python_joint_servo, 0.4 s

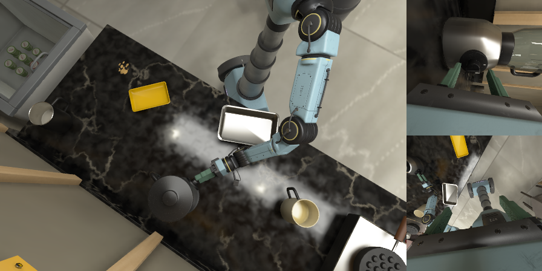R joints 148 -14 -111 38 -28 115 -125, 350 68 702, 0 0 -100, 0 -100 0, 110. L joints 36 63 -94 64 -70 -52 68, 482 587 90, 96 24 -12, 17 -17 97, 60. Torso joints 487. Camera 467 641 1199, -4 -21 -98, -98 21 -1
right.servo_j([2.586, -0.238, -1.931, 0.661, -0.487, 2.008, -2.176])
right.gripper.move(0.110)
left.servo_j([0.636, 1.106, -1.646, 1.124, -1.217, -0.904, 1.183])
left.gripper.move(0.060)
torso.move(0.487)

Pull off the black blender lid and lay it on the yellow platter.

right.servo_j([2.586, -0.237, -1.931, 0.662, -0.487, 2.007, -2.176])
left.servo_j([0.698, 1.384, -1.610, 1.573, -0.995, -0.801, 0.637])
left.gripper.move(0.079)
